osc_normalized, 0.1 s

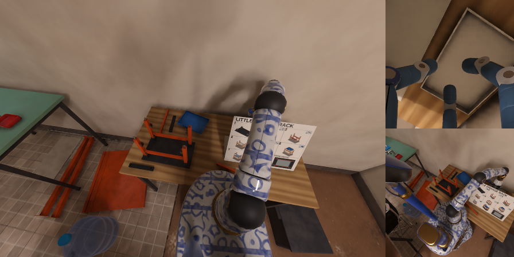R 578 -229 880, -18 2 -98, 98 -10 -18, 36, tips 0 -26 146, 22 13 146, -22 13 147. Base. Camera 13 156 1555, 58 4 -81, 7 -100 0

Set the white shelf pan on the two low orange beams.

[-0.003, -0.004, -0.005, 0.000, 0.000, 0.000, 0.50, 0.000, 0.007, 0.001, -0.007, -0.003, 0.000, 0.007, -0.003, 0.000, 0.000, 0.000, 0.000]
